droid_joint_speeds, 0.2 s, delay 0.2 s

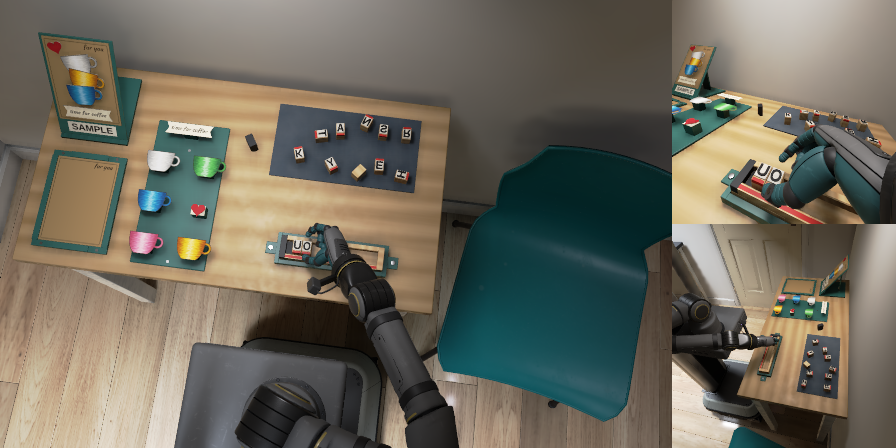R joints 111 71 82 143 -65 21 29, 381 1 860, 1 62 -78, 100 -1 0, 20, tips 13 17 104, 13 62 105, 5 36 62. Torso joints 498. Base. Camera 122 -77 2068, 25 2 -97, 13 -99 1

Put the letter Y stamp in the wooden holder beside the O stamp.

[-0.73, 0.48, 0.04, -0.97, 0.33, 0.69, -0.76, 0.75, 0.000, 0.000, 0.000, 0.000, 0.000, 0.000, 0.000, 0.000, 0.000, 0.000, 0.000, 0.000, 0.00]
